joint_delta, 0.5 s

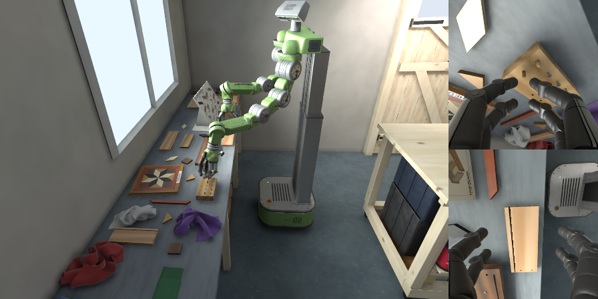R joints -34 -8 81 29 47 -127 -100, 457 63 923, -1 3 -100, -100 2 1, 104, tips 19 -60 147, 18 60 147, -18 60 147, -18 -60 147. L joints 45 23 38 36 26 -89 -64, 532 642 890, 27 26 -93, -70 71 0, 16, tips 18 16 147, 18 -16 146, -18 -15 146, -18 16 146. Torso joints 743. Base. Camera 284 1769 1729, 11 -85 -51, -99 -10 -5

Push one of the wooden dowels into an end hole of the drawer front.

R500500500500500500500501t500500500i500500500m500500500r500500500 L500506476494487533487500t500500500i500500500m500500500r500500500 B500500500
